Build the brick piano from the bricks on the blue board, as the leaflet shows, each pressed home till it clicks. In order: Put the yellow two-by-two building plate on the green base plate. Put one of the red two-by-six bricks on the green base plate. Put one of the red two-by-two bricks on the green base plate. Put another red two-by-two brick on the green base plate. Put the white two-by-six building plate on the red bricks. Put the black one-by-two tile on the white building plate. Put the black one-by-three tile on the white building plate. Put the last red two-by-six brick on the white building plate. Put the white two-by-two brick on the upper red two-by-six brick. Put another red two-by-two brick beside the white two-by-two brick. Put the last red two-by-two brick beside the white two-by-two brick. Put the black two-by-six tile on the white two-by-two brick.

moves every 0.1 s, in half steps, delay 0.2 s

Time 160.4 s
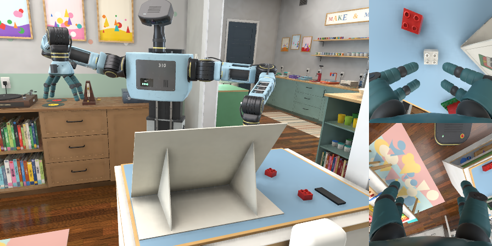C515 R383545501500600500598500481112t519434631i519566631m481566631r481434631e347502567 L563599477500600500445500417038t519527612i519473612m481473612r481527611e593523544

L500500503
L499512501
L496524501
L494536503
L497540503
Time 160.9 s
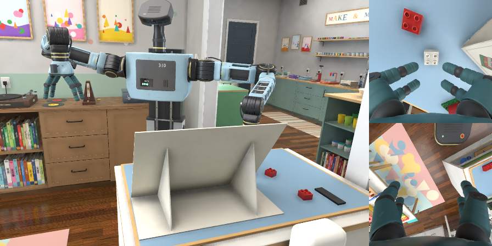C515 R383545501500600500598500481112t519434631i519566631m481566631r481434631e347502567 L563601477500600500445500417038t519527612i519473612m481473612r481527611e592523544

L499536504499500501500
L499528501
hold
L500506503500500500500
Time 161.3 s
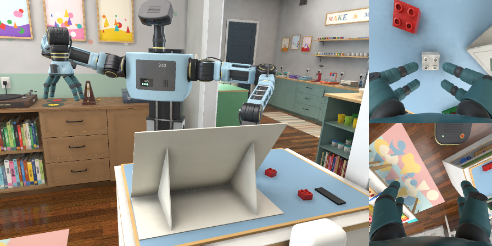C515 R383545501500600500598500481112t519434631i519566631m481566631r481434631e347502567 L562607477500600500445500417038t519527612i519473612m481473612r481527611e592524542

hold
hold
hold
Lt500491498i500509498m500509498r500490498
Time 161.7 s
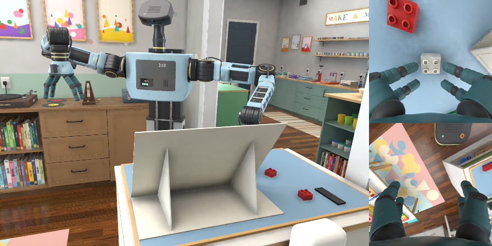C515 R383545501500600500598500481112t519434631i519566631m481566631r481434631e347502567 L562609477500600500445500417038t519527612i519473612m481473612r481527611e592524541

hold
Lt500492498i500508498m500508498
Lt500499499i500501499m500507499r500494499
Lm500506499r500494499
Lm500506499r500494499
